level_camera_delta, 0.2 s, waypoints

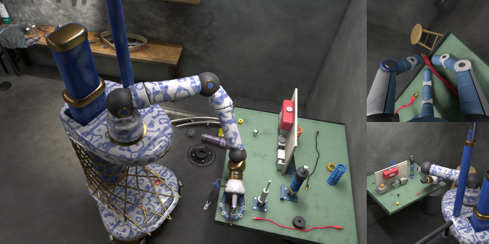R 196 1244 533, -12 46 -88, 7 89 45, 22, tips 0 -21 146, 16 7 145, -16 7 145. Base. Camera 1923, 0 77 64, 100 0 0

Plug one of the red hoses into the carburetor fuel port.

R502506497495503501488t500508500i493499501m506499501 B500500500
